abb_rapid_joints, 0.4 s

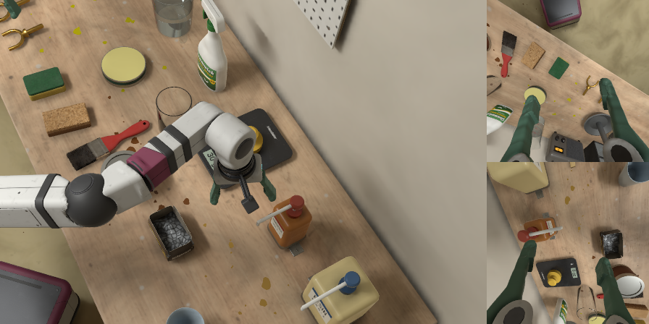R joints -10 111 62 106 -86 -46, 266 -702 253, 2 -16 -99, -29 95 -16, 100. L joints 110 1 8 -156 111 -154, 524 -50 306, 0 0 -100, 0 100 0, 100. Torso joints 780. Camera -233 -761 1293, 48 7 -87, 26 -96 7
T_ROB_R: MoveAbsJ [-9.9,110.8,61.6,105.6,-86.0,-45.8], vmax, fine, tool0;
T_ROB_R: g_MoveTo 100.0;
T_ROB_L: MoveAbsJ [110.4,0.7,7.9,-156.2,110.8,-154.3], vmax, fine, tool0;
T_ROB_L: g_MoveTo 100.0;
Set_torso [780.4];

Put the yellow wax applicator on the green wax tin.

T_ROB_R: MoveAbsJ [3.1,100.2,75.5,80.0,-85.1,-63.1], vmax, fine, tool0;
T_ROB_R: g_MoveTo 92.1;
T_ROB_L: MoveAbsJ [111.0,0.6,6.3,-156.1,109.8,-154.7], vmax, fine, tool0;
Set_torso [781.6];
